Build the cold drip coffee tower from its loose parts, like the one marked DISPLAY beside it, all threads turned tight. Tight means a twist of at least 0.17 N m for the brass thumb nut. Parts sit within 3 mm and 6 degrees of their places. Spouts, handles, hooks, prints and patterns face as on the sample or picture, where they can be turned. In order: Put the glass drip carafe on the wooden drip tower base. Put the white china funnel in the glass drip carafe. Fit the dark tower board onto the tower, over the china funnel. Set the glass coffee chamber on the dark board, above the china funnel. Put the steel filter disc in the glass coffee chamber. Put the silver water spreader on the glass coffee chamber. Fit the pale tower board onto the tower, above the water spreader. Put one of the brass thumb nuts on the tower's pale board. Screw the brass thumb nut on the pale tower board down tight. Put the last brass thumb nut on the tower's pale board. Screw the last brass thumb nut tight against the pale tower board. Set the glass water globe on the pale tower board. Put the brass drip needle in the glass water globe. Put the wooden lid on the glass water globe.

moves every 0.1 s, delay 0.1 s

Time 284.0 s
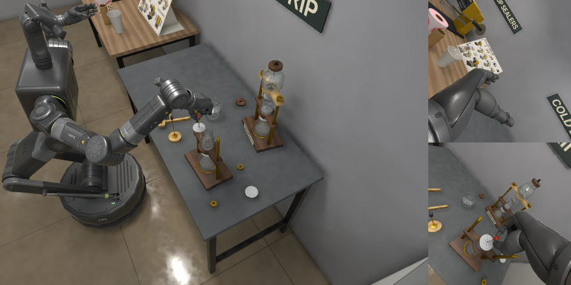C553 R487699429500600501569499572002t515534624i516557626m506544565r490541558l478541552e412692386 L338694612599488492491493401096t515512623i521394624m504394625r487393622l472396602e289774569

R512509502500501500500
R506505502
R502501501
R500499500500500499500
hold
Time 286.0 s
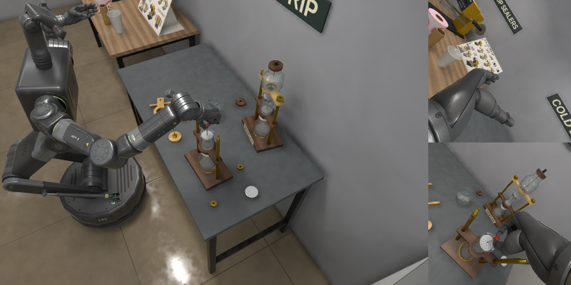C553 R493712430502600503570497571002t515534624i516557626m506544565r490541558l478541552e413699386 L338694612599488492491493401096t515512623i521394624m504394625r487393622l472396602e289774569

R500517500
R499516501
R500514501
R499512500
R499510500
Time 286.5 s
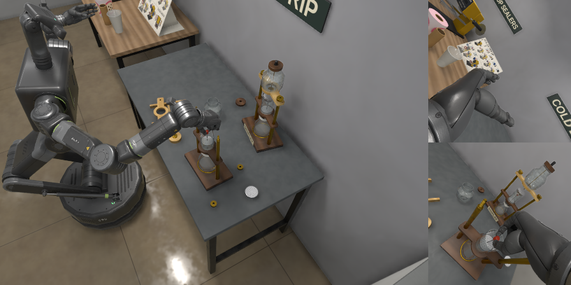C553 R493721430502600503570497571002t515534624i516557626m506544565r490541558l478541552e412703384 L338694612599488492491493401096t515512623i521394624m504394625r487393622l472396602e289774569

R500508500
R500506500t501506498i501495498
Rt500502500i500498500
Rt500499500i500501500
Rt500498500i500501500
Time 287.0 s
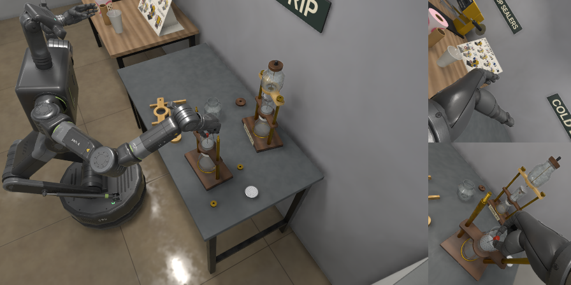C553 R493725430502600503570497571002t515534624i516558626m506544565r490541558l478541552e411705383 L338694612599488492491493401096t515512623i521394624m504394625r487393622l472396602e289774569

Rt500498500i500502500
Rt500497500
Ri499503500
hold
Rt500496501i499504500
